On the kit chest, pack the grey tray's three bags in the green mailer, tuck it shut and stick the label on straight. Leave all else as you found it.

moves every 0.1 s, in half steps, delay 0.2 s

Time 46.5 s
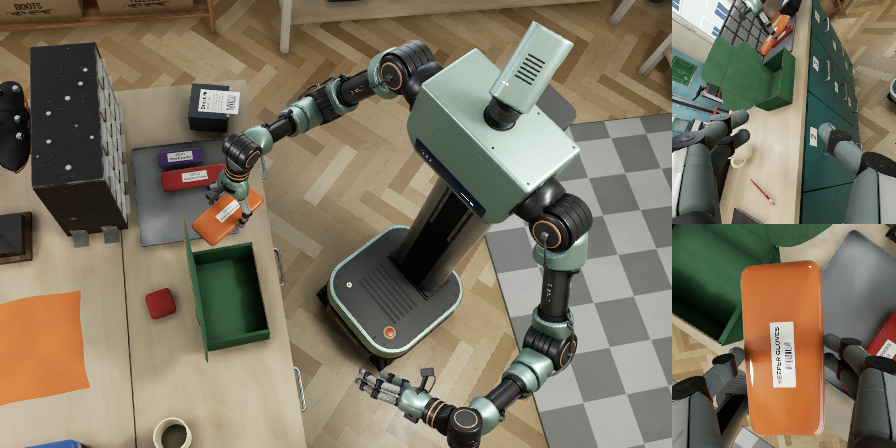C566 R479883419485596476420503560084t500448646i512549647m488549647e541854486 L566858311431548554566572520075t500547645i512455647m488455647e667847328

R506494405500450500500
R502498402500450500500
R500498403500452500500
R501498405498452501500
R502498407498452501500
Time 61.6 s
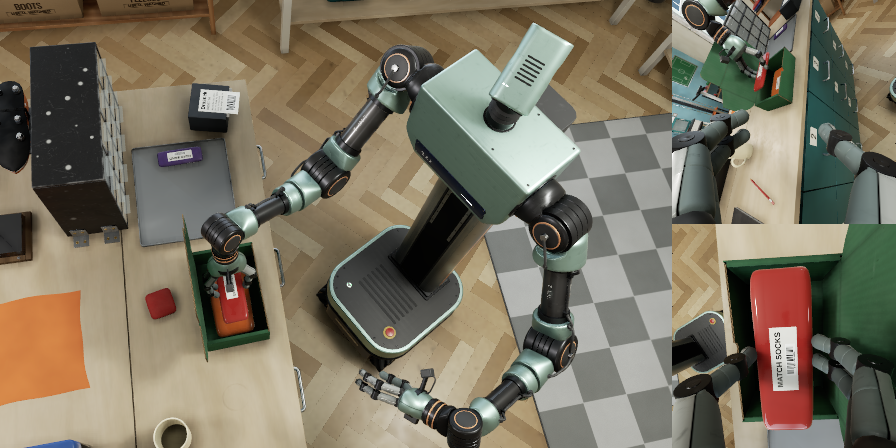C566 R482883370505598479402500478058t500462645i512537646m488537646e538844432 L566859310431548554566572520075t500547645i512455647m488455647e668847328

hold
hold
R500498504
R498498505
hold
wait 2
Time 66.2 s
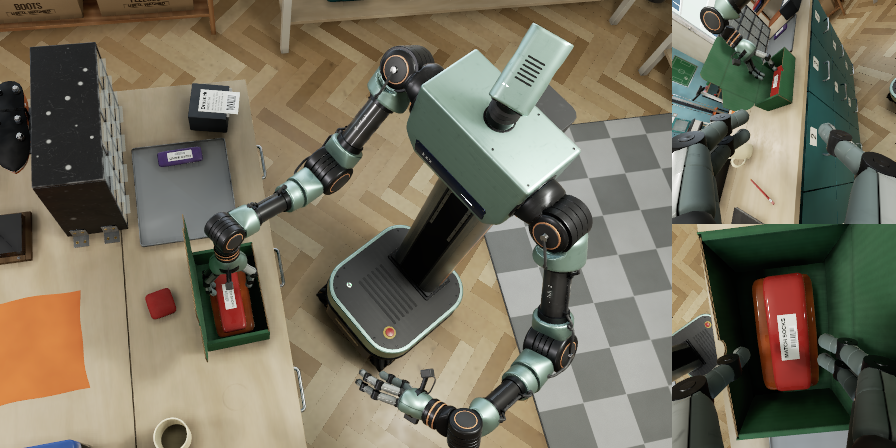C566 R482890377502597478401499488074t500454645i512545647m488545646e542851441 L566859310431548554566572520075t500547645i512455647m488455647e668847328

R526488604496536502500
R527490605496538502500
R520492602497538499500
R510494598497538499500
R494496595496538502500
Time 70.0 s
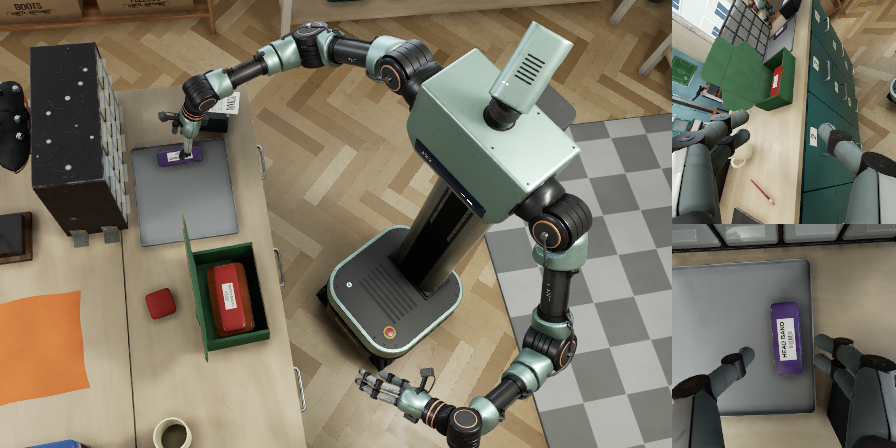C566 R441895477471596494480500598062t500460645i512539647m488539646e529830515 L566858311431548554566572520075t500547645i512455647m488455647e667847328

R496532500503496489500t500502500i500498500m500498500
R496532502503496489500t500507499i500493499m500494499 L503498501
R496530502502496490500t500498500i500501500m500501500
R498528501i500501500
R498526501501500497500
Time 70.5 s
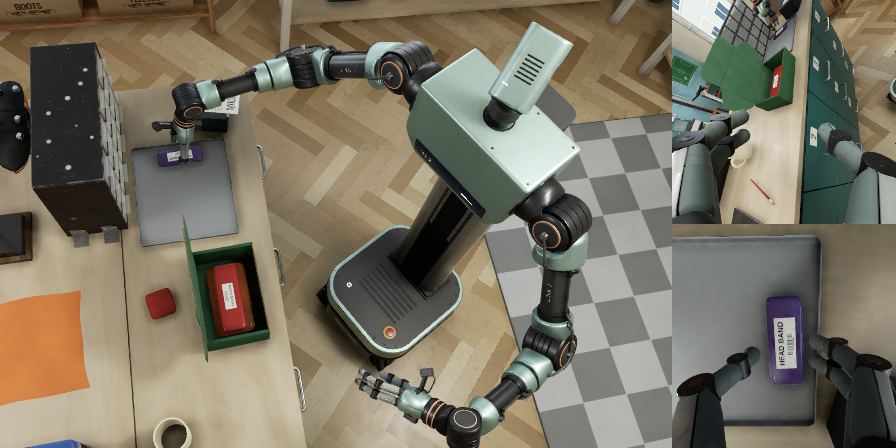C566 R439904477482598496476500597050t500467645i512534646m488534646e526836503 L566858311431548554566572520075t500547645i512455647m488455647e667847328

R500524500m500501500
R500518500t500499500
R502510499
R502502499
hold
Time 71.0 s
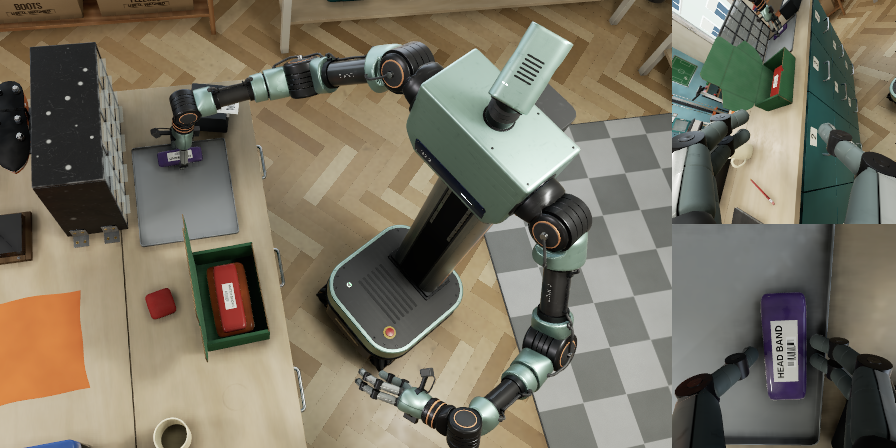C566 R439910477484599496476500597056t500463645i512536646m488536646e525838498 L566858311431548554566572520075t500547645i512455647m488455647e667847328

hold
Rt500508500i500492500m500492500
Rt500502500i500499500m500499500
Rt500506499i500495499m500495499
Rt500511498i500491499m500491499
Rt500515497i500488498m500488498
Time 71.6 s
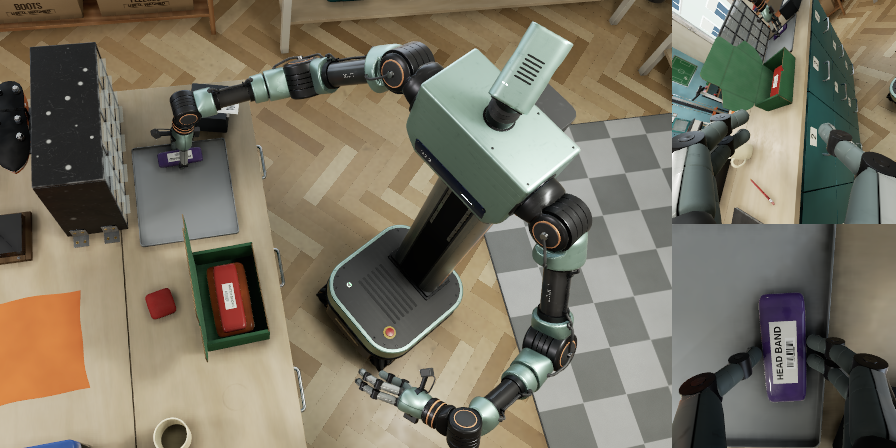C566 R439910477483599496476500597048t500467645i512532646m488533646e525838498 L566858311431548554566572520075t500547645i512455647m488455647e667847328

hold
R503494501t500514497i500488498m500489498
R503488501
R504478498500498500500
R506470495500496500500
R512464485500492500500
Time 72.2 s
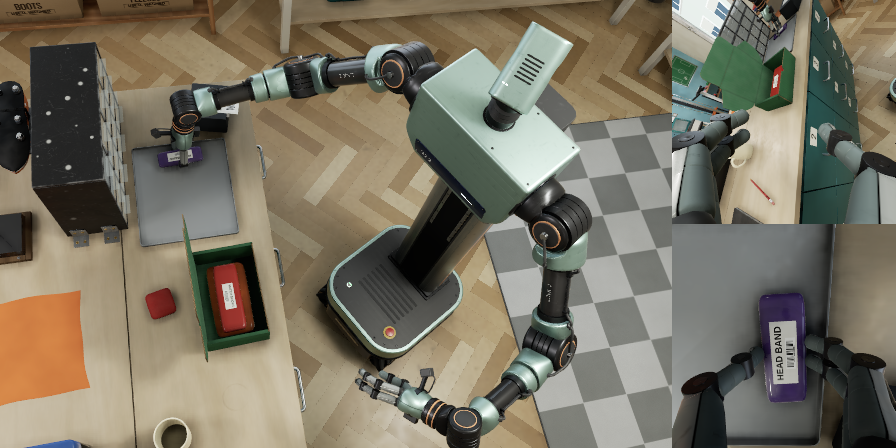C566 R439909477483599496476500597043t500470645i512530646m488530646e525837499 L566858311431548554566572520075t500547645i512455647m488455647e667847328

R520460469500486500500
R527460452500478500500
R536464434500472500500
R543466422500466500500
R547468416500462500500
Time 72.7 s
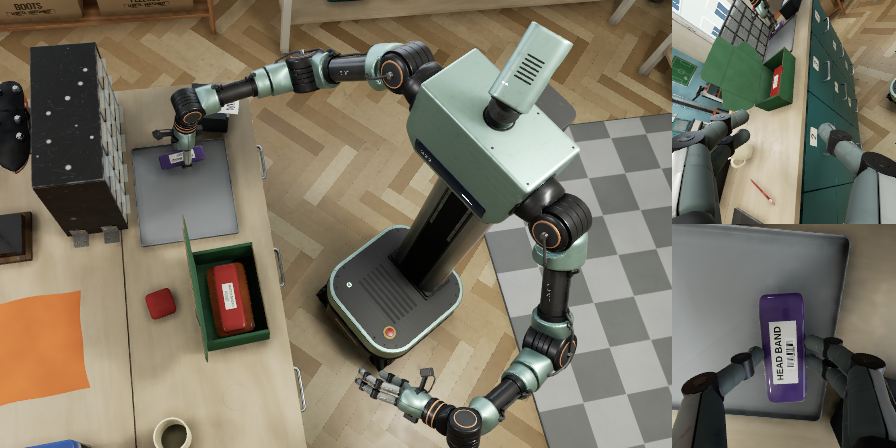C566 R443900469484598494463500593043t500470645i512530646m488530646e527838502 L566858311431548554566572520075t500547645i512455647m488455647e667847328

R548470413499460498500
R549470410499460498500
R549470412500460500500
R549470412498460501500
R548472413499462498500
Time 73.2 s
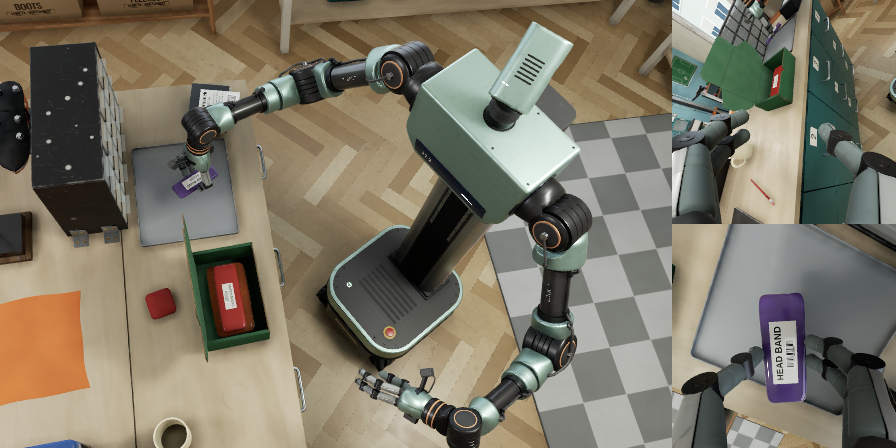C566 R456892445487599489432500574043t500470645i512530646m488530646e530845493 L566858311431548554566572520075t500547645i512455647m488455647e667847328

R548472413499462498500
R547472411500460500500
R542476411500460500500
R539480408500462500500
R536486408500462500500
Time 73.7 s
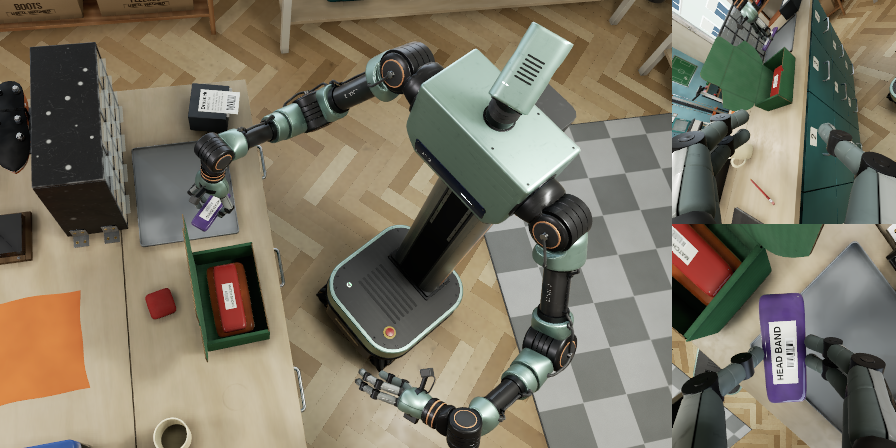C566 R468884420492599485410500544043t500470645i512530646m488530646e533851473 L566858311431548554566572520075t500547645i512455647m488455647e667847328

R531492403499460498500
R528496401499460498500
R524498402500462500500
R523500405499462503500
R521498413498464501500
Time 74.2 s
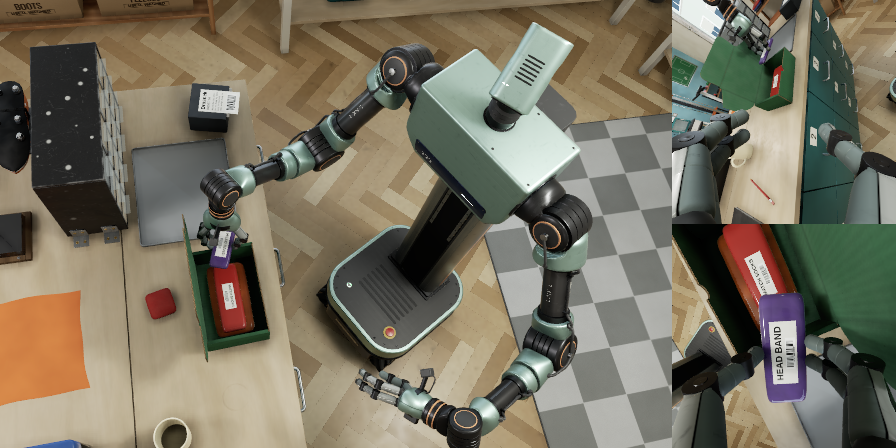C566 R477882393499599483400501508043t500470645i512530646m488530646e537850447 L566859310431548554566572520075t500547645i512455647m488455647e668847328

R517498428500472500500
R513498446498480501500
R509500464498486501500
R505498484500492500500
R502498495500496500500
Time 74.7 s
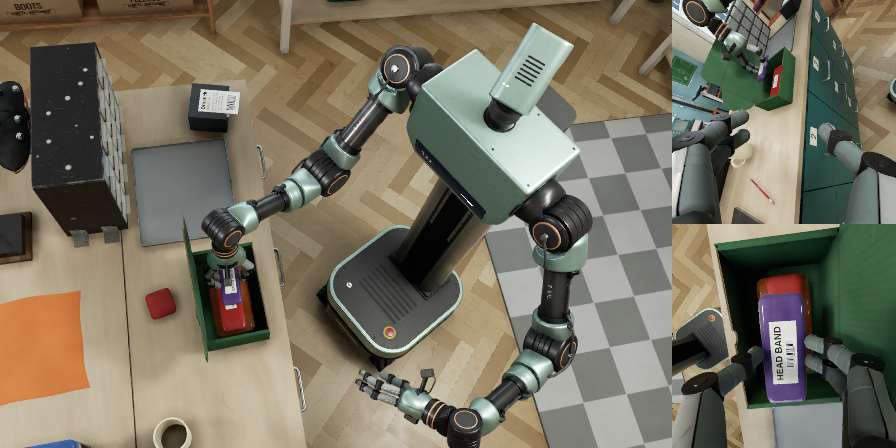C566 R481883373503599483402500481043t500470645i512530646m488530646e538844432 L566859310431548554566572520075t500547645i512455647m488455647e668847328

R501498502
R502498504498500501500
hold
hold
R497506504
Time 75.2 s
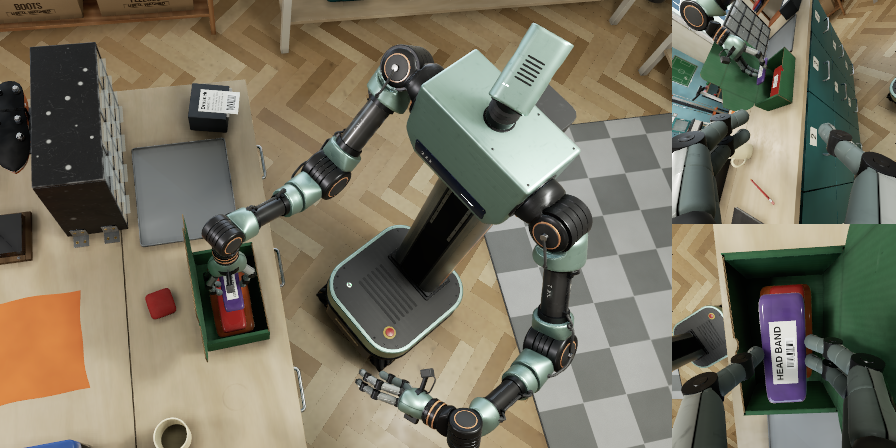C566 R482883371504598483402500478043t500470645i512530646m488530646e539844431 L566859310431548554566572520075t500547645i512455647m488455647e668847328

R495518503
R492534502
R490548503
R493552504
R497550504
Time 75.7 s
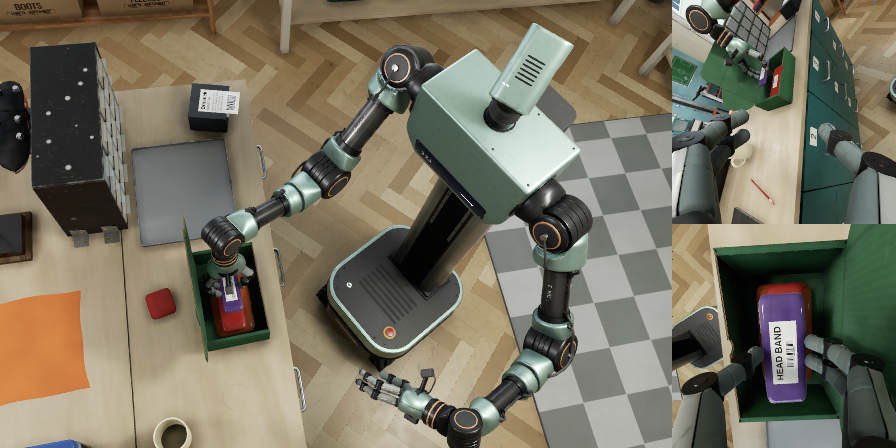C566 R480889371504598483402500478043t500470645i512530646m488530646e538844432 L566859310431548554566572520075t500547645i512455647m488455647e668847328

R501544502
R501532502
R501520502
R502510504
hold
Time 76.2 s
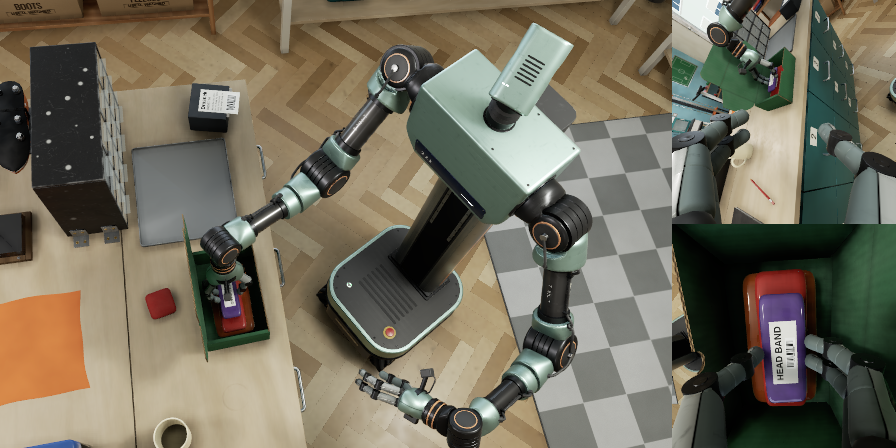C566 R479900371504598483402500478043t500470645i512530646m488530646e538844433 L566858310431548554566572520075t500547645i512455647m488455647e668847328

hold
R501498502
hold
Rt500511497i500491498m500492498
Rt500504499i500497499m500497499
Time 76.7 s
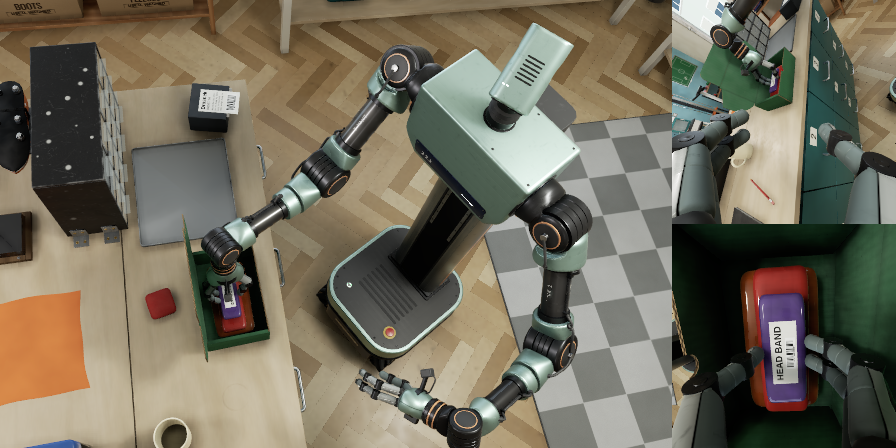C566 R479902371504598483402500478043t500470645i512530646m488530646e538844433 L566859310431548554566572520075t500547645i512455647m488455647e668847328

Rt500499500i500501500m500501500
Rt500498500i500502500m500502500
Rt500497500i500503500m500503500
Rt500496500i500504500m500504500
Rt500495500i500505500m500505500
Rt500496500
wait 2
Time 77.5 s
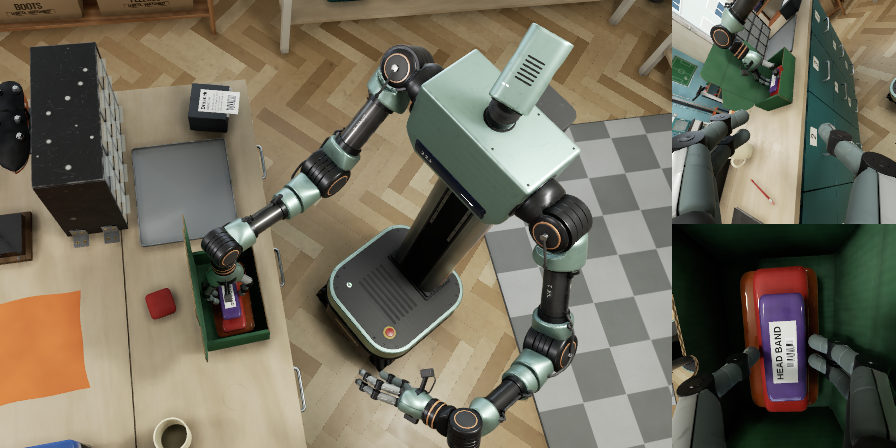C566 R479902371504598483402500478055t500463645i512536646m488536646e538844433 L566859310431548554566572520075t500547645i512455647m488455647e668847328

R502496504t500499500
R502488504
R502478504
R504464507498498501500
R508450512496494500500
R515440521492490502500
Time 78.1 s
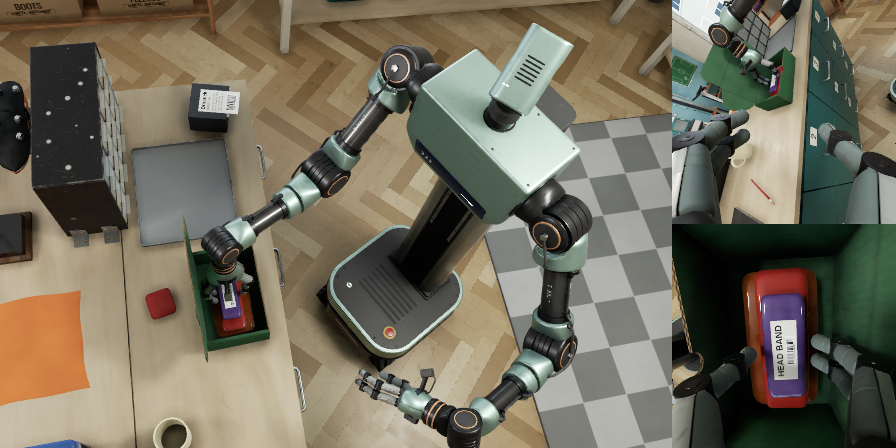C566 R480898371504598483402500478058t500462645i512537646m488537646e539845433 L566859310431548554566572520075t500547645i512455647m488455647e668847328

R523432533487486505500
R530436541479480506500
R531442547472472507500
R526452547470466506500
R521460541468464507500
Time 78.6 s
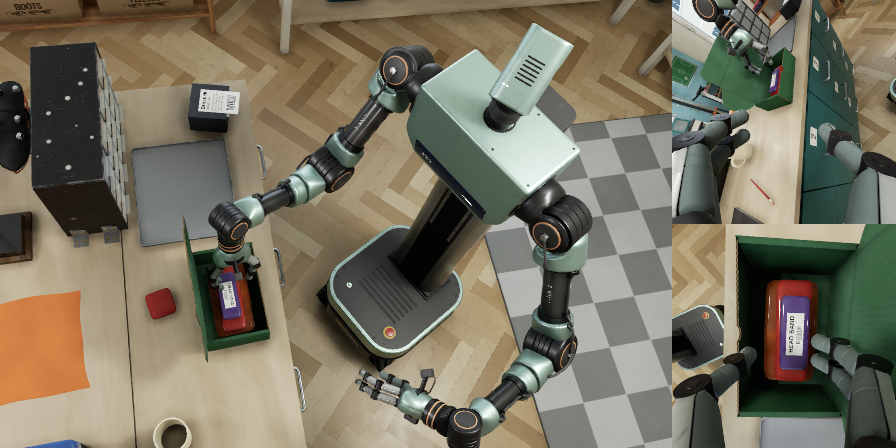C566 R485882378502595470407491465058t500462645i512537646m488537646e543853446 L566859310431548554566572520075t500547645i512455647m488455647e668847328

R516464537464464509500
R512468532464464509500
R512468532463462510500
R511468530462462508500
R512468532462460508500
